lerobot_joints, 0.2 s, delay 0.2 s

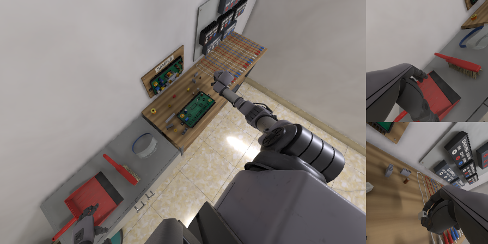R joints 3 41 63 7 -40 39, 426 -702 880, -4 -21 -98, 78 -62 10, 2, tips 15 39 123, 22 63 126, 5 49 122, -11 40 58, -27 39 53. L joints -35 46 131 16 -51 25, 345 373 974, 6 7 -100, -98 17 -4, 96, tips 15 12 123, 26 -105 124, 5 -106 125, -16 -106 122, -40 -102 103. Torso joints 578. Base. Camera 197 -42 1665, 24 -27 -93, -75 -66 0
{"right_j1.pos": 2.6, "right_j2.pos": 40.7, "right_j3.pos": 63.2, "right_j4.pos": 6.7, "right_j5.pos": -39.9, "right_j6.pos": 39.3, "right_grip.pos": 2, "right_thumb_x.pos": 14.8, "right_thumb_y.pos": 38.7, "right_thumb_z.pos": 123.1, "right_index_x.pos": 21.9, "right_index_y.pos": 63.2, "right_index_z.pos": 125.7, "right_middle_x.pos": 5.0, "right_middle_y.pos": 48.6, "right_middle_z.pos": 122.2, "right_ring_x.pos": -11.5, "right_ring_y.pos": 40.2, "right_ring_z.pos": 58.1, "right_little_x.pos": -27.4, "right_little_y.pos": 38.6, "right_little_z.pos": 52.9, "left_j1.pos": -35.4, "left_j2.pos": 45.9, "left_j3.pos": 131.2, "left_j4.pos": 16.2, "left_j5.pos": -50.9, "left_j6.pos": 24.9, "left_grip.pos": 100, "left_thumb_x.pos": 15.0, "left_thumb_y.pos": 12.0, "left_thumb_z.pos": 123.1, "left_index_x.pos": 25.9, "left_index_y.pos": -105.4, "left_index_z.pos": 124.4, "left_middle_x.pos": 5.0, "left_middle_y.pos": -106.2, "left_middle_z.pos": 125.3, "left_ring_x.pos": -16.1, "left_ring_y.pos": -106.4, "left_ring_z.pos": 121.7, "left_little_x.pos": -39.7, "left_little_y.pos": -102.0, "left_little_z.pos": 103.2, "t1.pos": 578.4, "forward.pos": 0.0, "left.pos": 0.0, "turn_left.pos": 0.0}

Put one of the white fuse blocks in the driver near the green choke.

{"right_j1.pos": 3.9, "right_j2.pos": 25.2, "right_j3.pos": 76.5, "right_j4.pos": -25.0, "right_j5.pos": -75.7, "right_j6.pos": 72.7, "right_grip.pos": 0, "right_thumb_x.pos": 17.6, "right_thumb_y.pos": 55.9, "right_thumb_z.pos": 117.2, "right_index_x.pos": 20.9, "right_index_y.pos": 48.1, "right_index_z.pos": 120.9, "right_middle_x.pos": 5.0, "right_middle_y.pos": 46.0, "right_middle_z.pos": 121.8, "right_ring_x.pos": -11.6, "right_ring_y.pos": 42.9, "right_ring_z.pos": 55.8, "right_little_x.pos": -27.5, "right_little_y.pos": 40.2, "right_little_z.pos": 50.7, "left_j1.pos": -35.4, "left_j2.pos": 46.0, "left_j3.pos": 131.2, "left_j4.pos": 16.2, "left_j5.pos": -50.8, "left_j6.pos": 24.9, "left_grip.pos": 100, "left_thumb_x.pos": 15.0, "left_thumb_y.pos": 12.0, "left_thumb_z.pos": 123.1, "left_index_x.pos": 25.9, "left_index_y.pos": -105.4, "left_index_z.pos": 124.4, "left_middle_x.pos": 5.0, "left_middle_y.pos": -106.2, "left_middle_z.pos": 125.3, "left_ring_x.pos": -16.1, "left_ring_y.pos": -106.4, "left_ring_z.pos": 121.7, "left_little_x.pos": -39.7, "left_little_y.pos": -102.0, "left_little_z.pos": 103.2, "t1.pos": 578.4, "forward.pos": 0.0, "left.pos": 0.0, "turn_left.pos": 0.0}
